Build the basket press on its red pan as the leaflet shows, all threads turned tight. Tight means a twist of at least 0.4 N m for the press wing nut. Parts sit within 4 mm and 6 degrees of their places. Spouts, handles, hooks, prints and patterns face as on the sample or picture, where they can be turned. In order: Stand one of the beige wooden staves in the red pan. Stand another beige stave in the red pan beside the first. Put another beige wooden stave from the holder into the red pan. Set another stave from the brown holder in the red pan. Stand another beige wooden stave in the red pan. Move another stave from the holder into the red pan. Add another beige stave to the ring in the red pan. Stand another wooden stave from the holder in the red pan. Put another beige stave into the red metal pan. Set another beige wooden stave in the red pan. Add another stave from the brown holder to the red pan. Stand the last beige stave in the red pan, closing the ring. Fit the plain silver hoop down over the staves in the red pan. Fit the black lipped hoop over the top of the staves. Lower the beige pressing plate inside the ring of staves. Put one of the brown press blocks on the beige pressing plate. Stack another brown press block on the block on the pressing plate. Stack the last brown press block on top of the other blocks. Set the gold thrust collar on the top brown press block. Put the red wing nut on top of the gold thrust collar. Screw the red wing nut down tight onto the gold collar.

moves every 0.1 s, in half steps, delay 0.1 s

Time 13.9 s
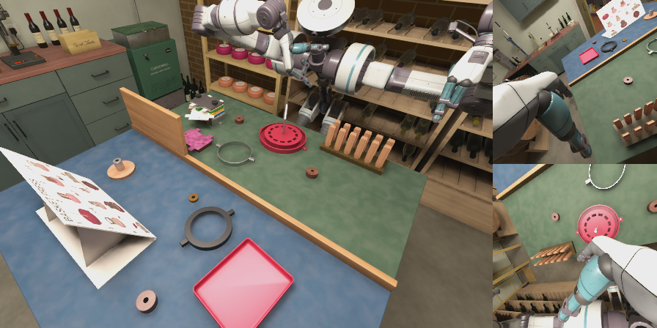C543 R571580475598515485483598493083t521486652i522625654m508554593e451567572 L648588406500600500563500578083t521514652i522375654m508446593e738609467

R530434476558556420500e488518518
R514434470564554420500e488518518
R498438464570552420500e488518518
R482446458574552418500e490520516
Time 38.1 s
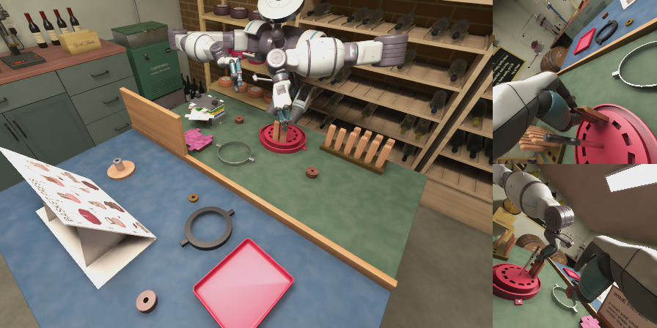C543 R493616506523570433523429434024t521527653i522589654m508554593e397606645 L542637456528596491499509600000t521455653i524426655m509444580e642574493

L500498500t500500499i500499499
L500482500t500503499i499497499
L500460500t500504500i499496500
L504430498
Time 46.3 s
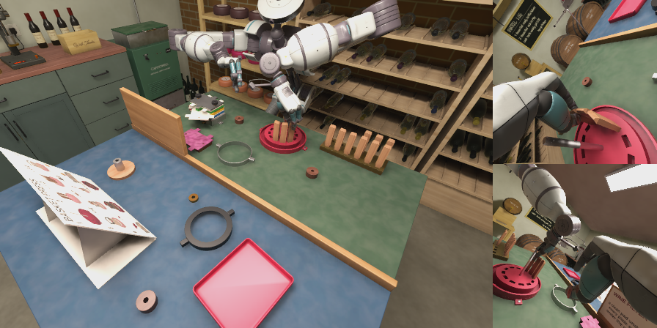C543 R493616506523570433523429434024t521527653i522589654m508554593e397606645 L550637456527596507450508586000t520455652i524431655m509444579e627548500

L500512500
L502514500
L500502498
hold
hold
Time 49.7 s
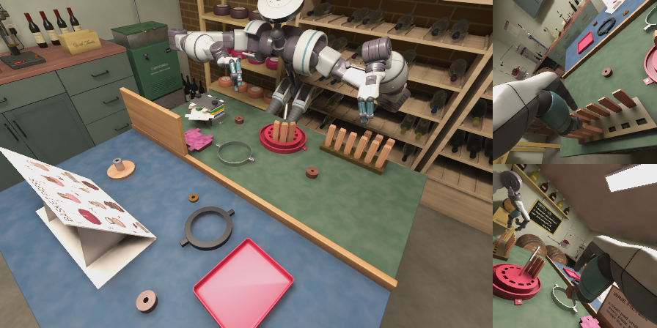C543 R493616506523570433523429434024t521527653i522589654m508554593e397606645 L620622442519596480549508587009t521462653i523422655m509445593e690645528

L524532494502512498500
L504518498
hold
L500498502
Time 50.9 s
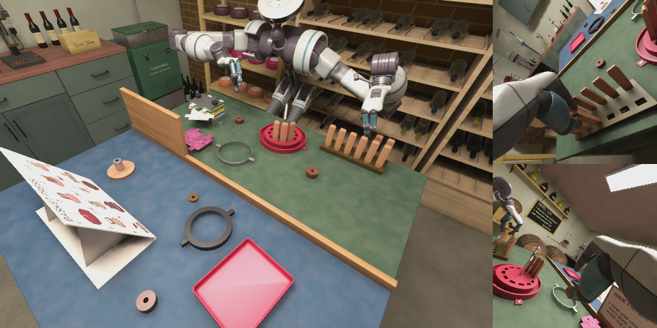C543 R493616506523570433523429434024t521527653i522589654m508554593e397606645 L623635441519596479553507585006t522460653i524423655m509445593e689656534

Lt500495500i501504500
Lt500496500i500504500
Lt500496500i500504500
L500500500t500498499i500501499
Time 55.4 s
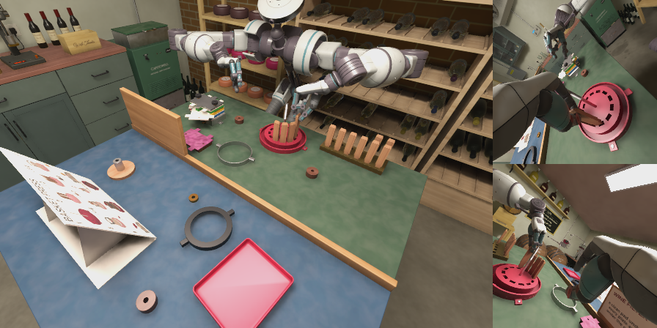C543 R493616506523570433523429434024t521527653i522589654m508554593e397606645 L556630461476595482586512450000t521454653i524428654m509445579e682594514

L500510500
hold
hold
Lt503484494m500499500
L500502500t504480493i504520492
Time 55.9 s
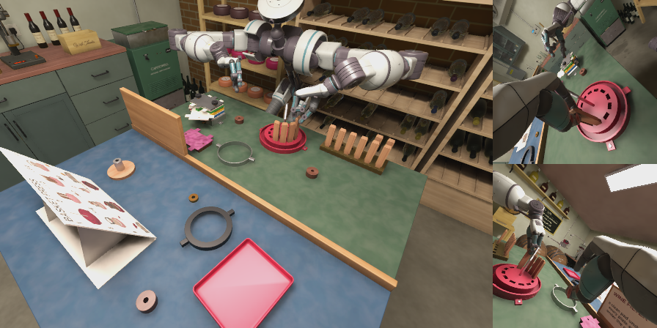C543 R493616506523570433523429434024t521527653i522589654m508554593e397606645 L556632461476595482586512450000t521454653i524428654m509445579e682594514

L500506500t505469487i505531486
L500510500t505468486i505532485
L500512500i504533484
L500514498t505468485
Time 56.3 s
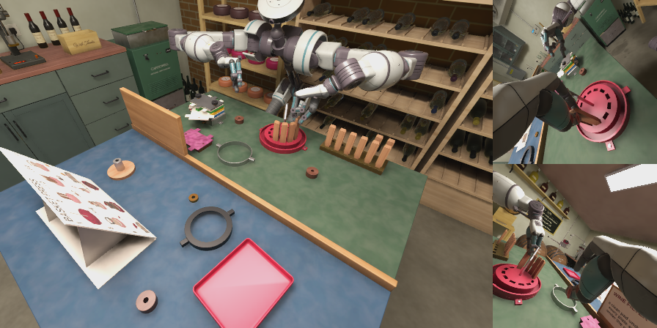C543 R493616506523570433523429434024t521527653i522589654m508554593e397606645 L556633461476595482586512450000t522453653i526429654m509444579e682595514

L500514498
L500514500
L500512500
L500512500
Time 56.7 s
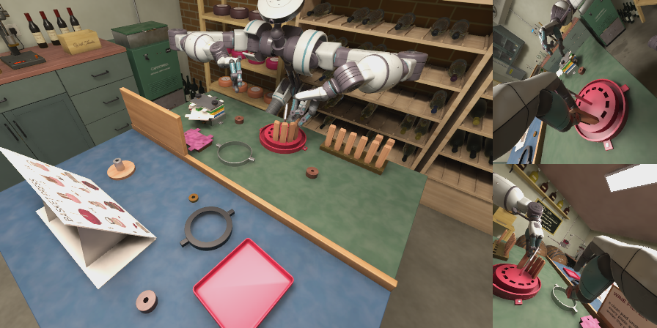C543 R493616506523570433523429434024t521527653i522589654m508554593e397606645 L556636461476595482586512450000t521453652i525429654m509444579e683596514

L500510500
L500510500
L500512498
L500514498
L500502498
hold
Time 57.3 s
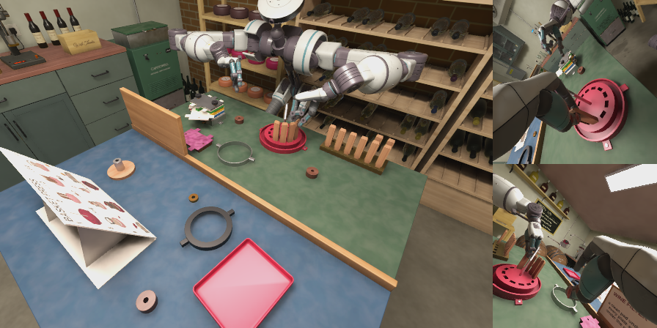C543 R493616506523570433523429434024t521527653i522589654m508554593e397606645 L556636461476595482586513450000t521453652i525429654m509444579e683596514

hold
hold
hold
hold
L500502500t505477491i504524490
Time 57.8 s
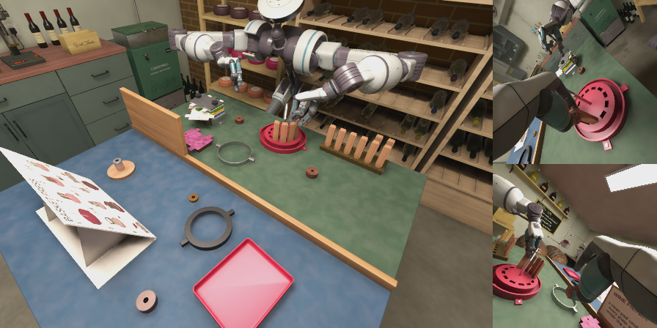C543 R493616506523570433523429434024t521527653i522589654m508554593e397606645 L556636461476595482586512450000t521453652i525429654m509444579e683596514

L500500500t501493498i501507498
Lt499500500i499500500
Lt498501500i497499500
hold
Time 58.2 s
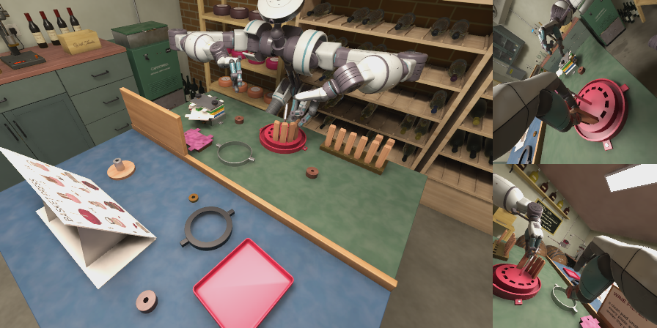C543 R493616506523570433523429434024t521527653i522589654m508554593e397606645 L556636461476595482586512450000t521454653i526427655m509444579e683596514

L500498500t500500499i499500499
L498482500t500503499i499497499
L502460498t500507500i498494500m500501505
L516434494500490500500t500508500i498494500m500500507
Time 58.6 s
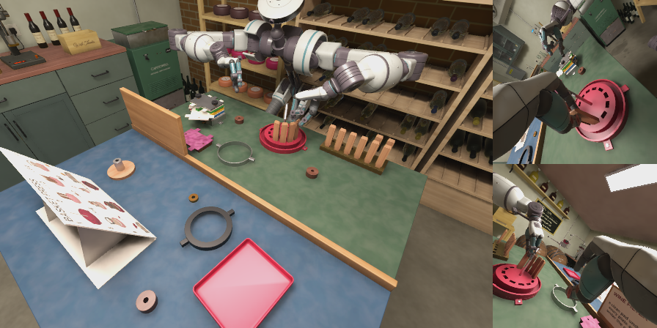C543 R493616506523570433523429434024t521527653i522589654m508554593e397606645 L556634461476595483586512450002t521457652i525425654m509444579e683596514

L536424488500478500500t501505501i499497501m500501505
L566446478500462498500i500501500m500503506
L588478470500448498500t500500501m500502505
L602502464500438498500m500501505e526662530
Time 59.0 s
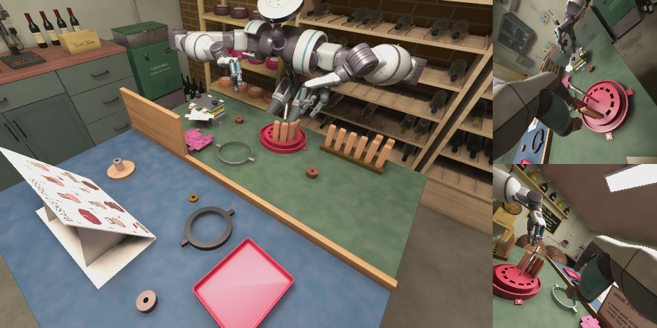C543 R493616506524570433523429434024t521527653i522589654m508554593e397606645 L569621457482596477595512472009t521463653i524421655m509447588e688610518

L608510462500434498500t500499500
L610510462500434496500m500500503
L608508462500434496500m500499502
L610510462500432496500m500499502
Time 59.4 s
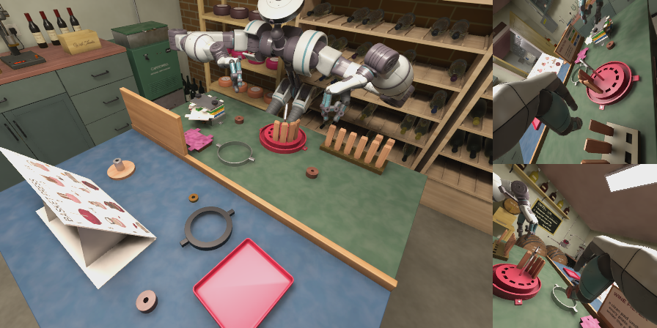C543 R493616506523570433523429434024t521527653i522589654m508554593e397606645 L591623448494596472598511517008t521462653i524422655m509447592e690637524

L610512462500432496500
L610510460500432496500
L610510460500434496500
L604510462500438496500
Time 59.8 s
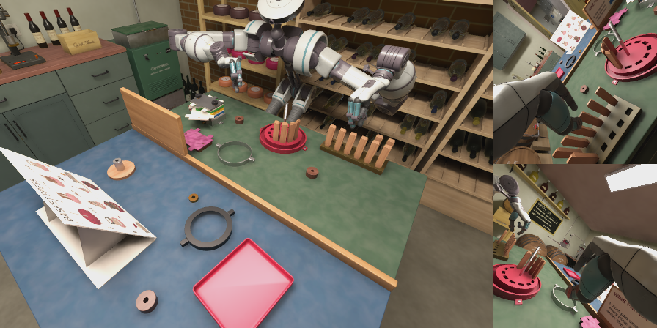C543 R493616506523570433523429434024t521527653i522589654m508554593e397606645 L615625440508596474579509560008t521462653i524422655m509446592e690647530

L594508466500444496500
L572506474500456496500e514490516
L550504482500468496500e516482514
L528502490498482496500
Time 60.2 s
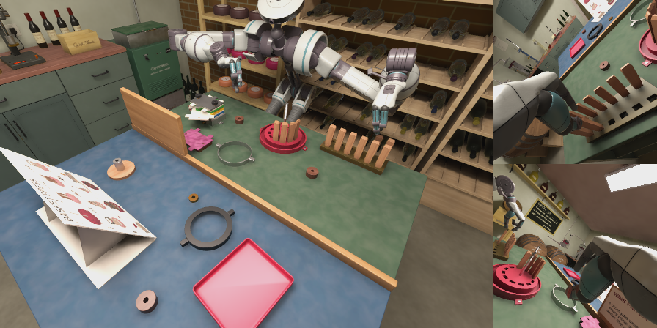C543 R493616506523570433523429434024t521527653i522589654m508554593e397606645 L631626435517596479556508583008t521462653i524422655m509446593e692647533

L510502496
hold
L500500498500500498500
L500500500
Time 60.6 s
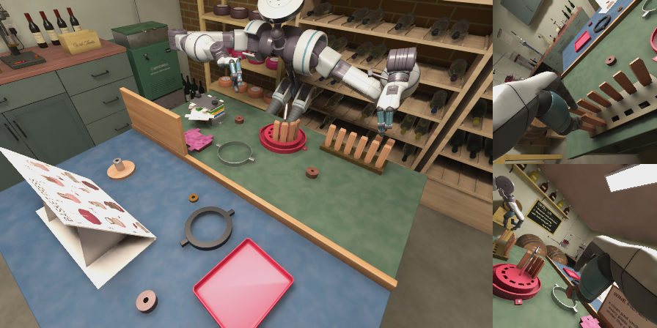C543 R493616506523570433523429434024t521527653i522589654m508554593e397606645 L632627434518596479553508584008t521462653i524422655m509446593e693647533

L498510502
L498522502500500498500
L498532500
L498534500t500499500
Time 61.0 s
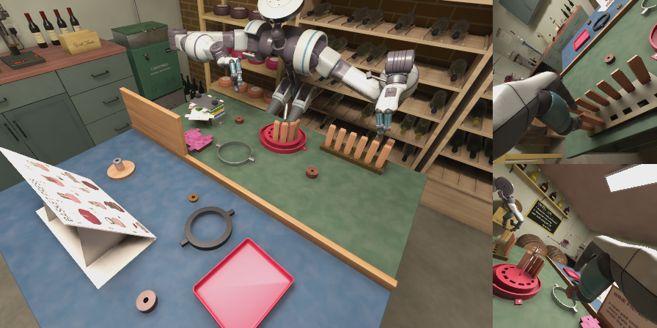C543 R493616506523570433523429434024t521527653i522589654m508554593e397606645 L632630434520596480553507584008t521462653i524422655m509446593e693649534

L500534500t500496500i500503500
L500530502i500504500
L500518502t500496500
L500506500t500496500i501504500
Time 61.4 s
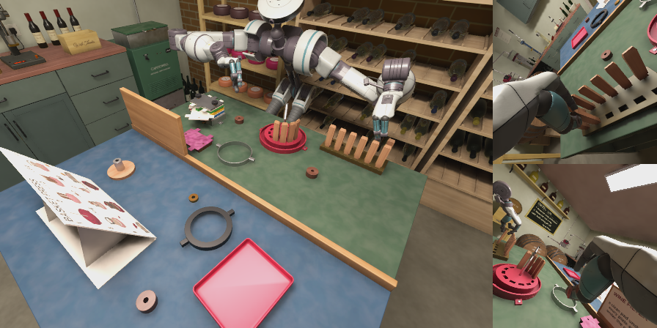C543 R493616506523570433523429434024t521527653i522589654m508554593e397606645 L632636435520596480553507584002t522458653i524425655m509446593e693653537

Lt500496500i501504500
Lt500496500i501504500
Lt500498499i500502499
Lt501491497i501508497m500500498
Lt501485494i502515494m500501496
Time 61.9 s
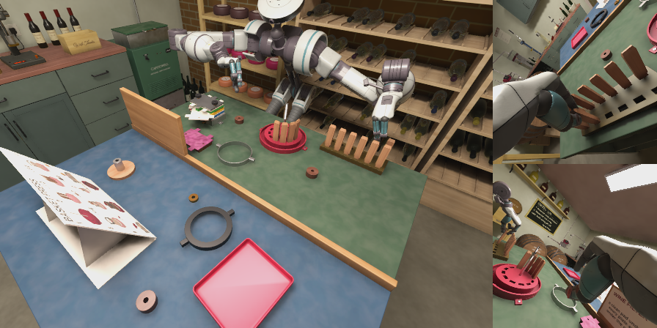C543 R493616506523570433523429434024t521527653i522589654m508554593e397606645 L632636435520596480553507584000t522456653i524427655m509446592e693653537

Lt502483494i503517494
Lm500500496
Lm500500496
L498486502m500500496
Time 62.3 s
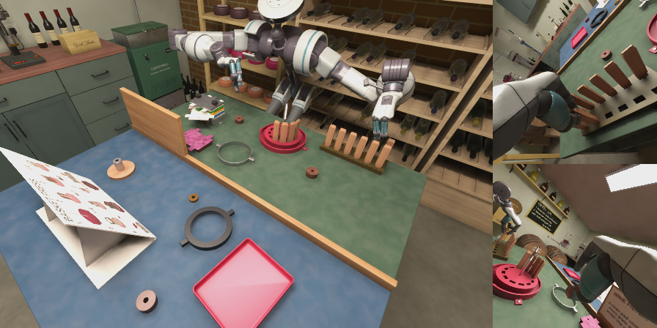C543 R493616506523570433523429434024t521527653i522589654m508554593e397606645 L632636434520596480553507584000t522454652i525429654m509446588e693653537

L496468504500502500500m500500496
L480446516500510500500
L462436534500518500500m500500496
L440442554502528500500
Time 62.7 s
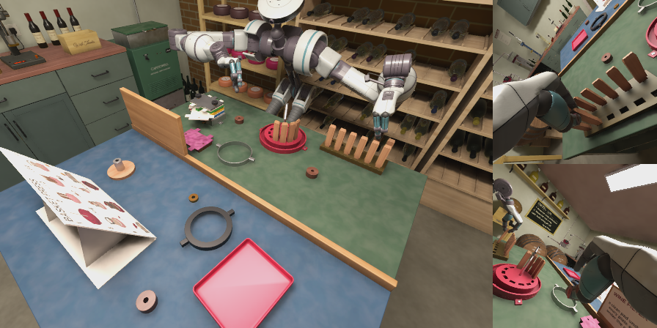C543 R493616506523570433523429434024t521527653i522589654m508554593e397606645 L629629437519596479557507582000t522454652i525429654m509446583e692648533

L424456568502536500500
L412466574502542500500m500499498
L408466572500544502500
L404466566502544502500
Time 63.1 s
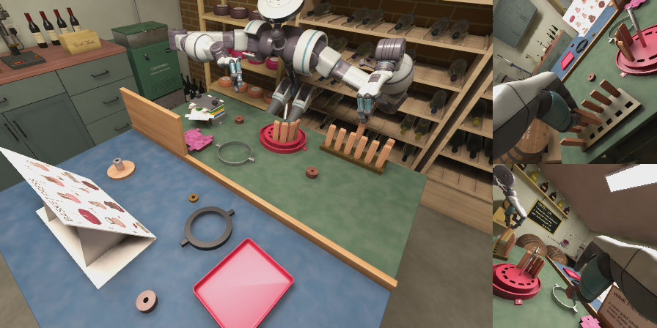C543 R493616506523570433523429434024t521527653i522589654m508554593e397606645 L613620450513596474576507564000t522454652i525429654m509446580e692643530

L400468558502544502500
L396468550502544500500
L392468540502546502500
L388468532502544502500
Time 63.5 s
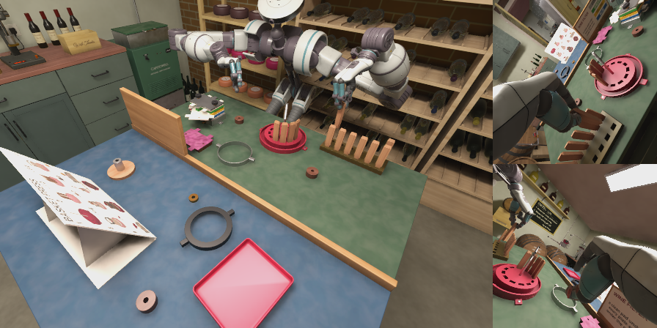C543 R493616506523570433523429434024t521527653i522589654m508554593e397606645 L592613462505596472592506538000t522454652i525429654m509445579e691630524

L388468524502544502500
L394470518502540502500
L402474516502538502500
L422480512502530504500
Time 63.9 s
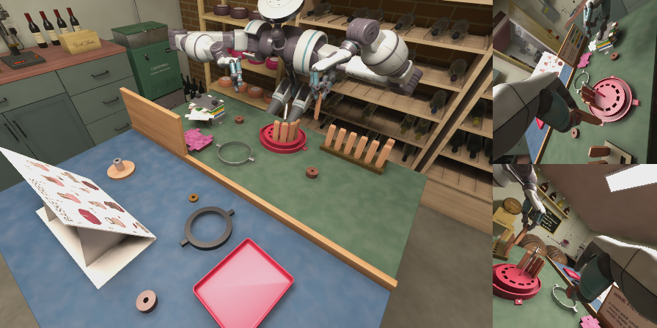C543 R493616506523570433523429434024t521527653i522589654m508554593e397606645 L569606467497596473599506510000t522454652i525429654m509445579e688605518

L444486508500522504500
L470492502
L490498500500504502500
hold
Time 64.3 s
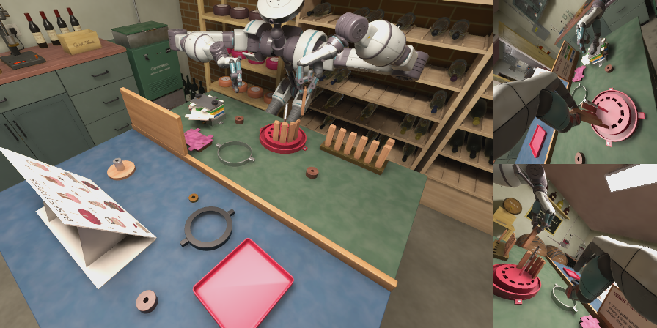C543 R493616506523570433523429434024t521527653i522589654m508554593e397606645 L559604468493596473600507497000t522454652i525429654m509445579e685596516

hold
hold
L500510500500496508500
L502524500500492512500
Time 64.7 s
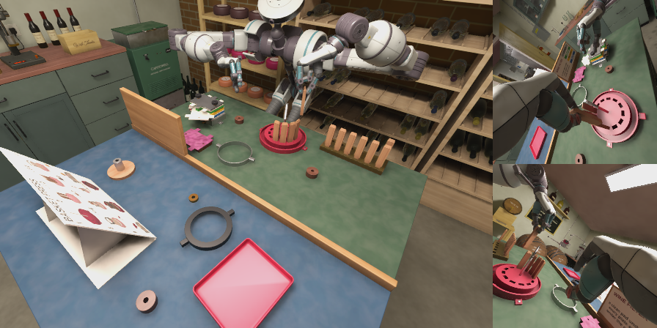C543 R493616506523570433523429434024t521527653i522589654m508554593e397606645 L559604468492596473600507497000t522454652i525429654m509445579e686598517

L504550500
L502570500500496504500
L500582500
L500582500500500500500
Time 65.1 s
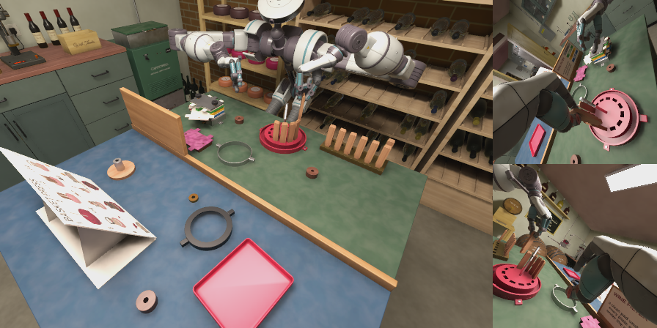C543 R493616506523570433523429434024t521527653i522589654m508554593e397606645 L559615469488596473599513501000t522454652i525429654m509445579e688611518

L500568500
L500554502e508526510
L500536502
L500524500
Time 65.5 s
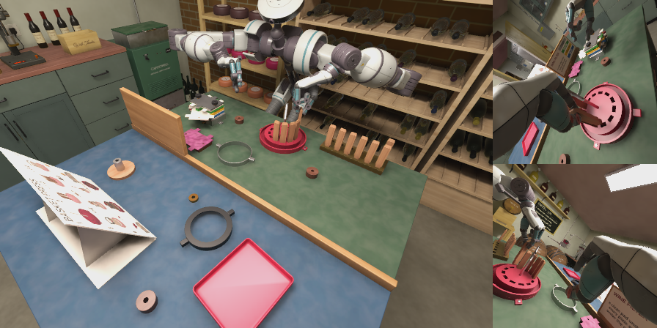C543 R493616506523570433523429434024t521527653i522589654m508554593e397606645 L559628469488596473599513501000t522454652i525429654m509445579e690618520

L500516498
L500516500
Lt503484495m500499499
hold
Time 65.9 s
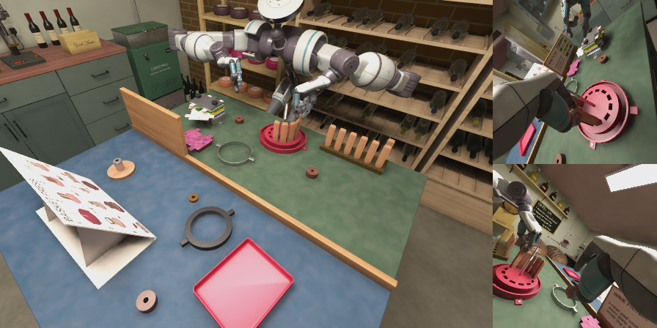C543 R493616506523570433523429434024t521527653i522589654m508554593e397606645 L560632469488596473599513501000t522454652i525429654m509445579e690619521

hold
L500502500t504475490i504525489m500500501
L500508500t505469486i505531485
L500512500t506468486i506532485
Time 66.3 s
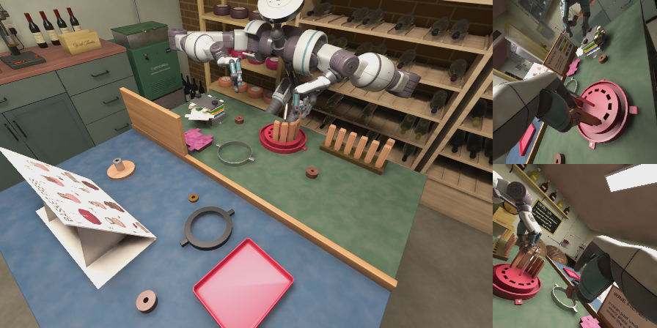C543 R493616506523570433523429434024t521527653i522589654m508554593e397606645 L560632469488596473599513501000t522454652i525429654m509444579e690619521

L498512500m500500499
L498512500t505468486i506532484
L500514500
L500514500
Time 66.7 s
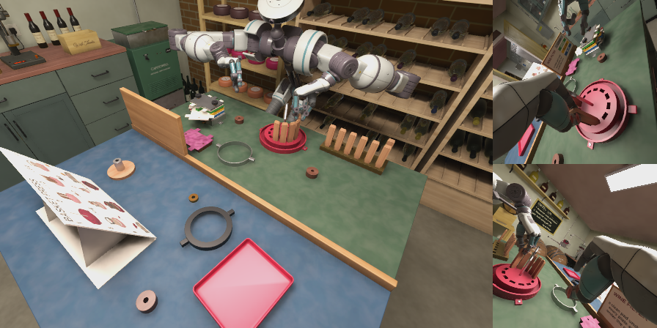C543 R493616506523570433523429434024t521527653i522589654m508554593e397606645 L559635469488596473599513501000t521453652i524429654m509444578e690621521

L500514498
L500512498
L500510500
hold
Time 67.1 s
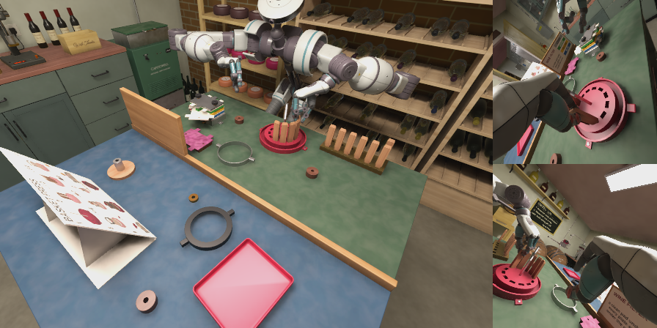C543 R493616506523570433523429434024t521527653i522589654m508554593e397606645 L559636469488595473599513501000t521453652i524429654m509444578e690621522

L500510500
L500512498
L500502498
hold
L500502498
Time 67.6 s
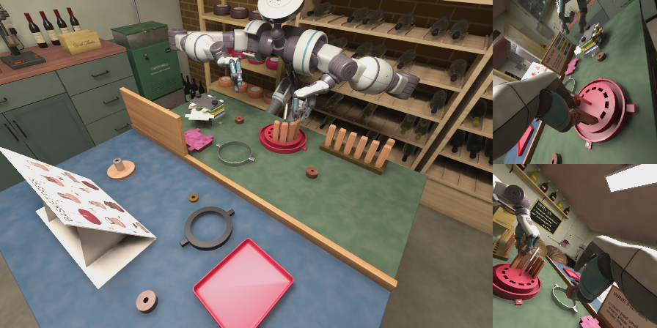C543 R493616506523570433523429434024t521527653i522589654m508554593e397606645 L559636469488596473599513501000t521453652i524429654m509444578e690621522

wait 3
Lt506470487i506531486
L500500500t503485495i503515495
Lt500501500i500501500
Li500499500
hold
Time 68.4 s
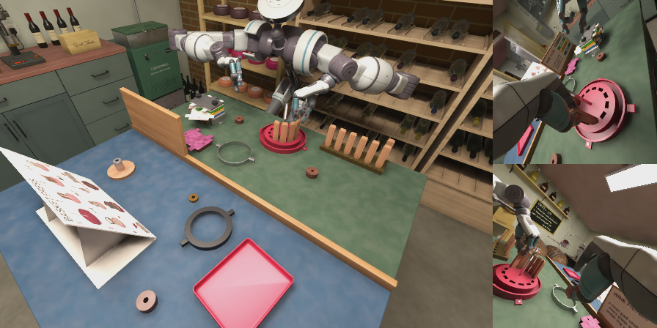C543 R493616506523570433523429434024t521527653i522589654m508554593e397606645 L559636469488596473599513501000t521456653i524427655m509444578e690621522

Lt500500499i500500499
L500496500t500501500i499499500
L500478500t500504500i499496500
L504456498500498500500t500504500i499496500
L522432488500492500500m500500502
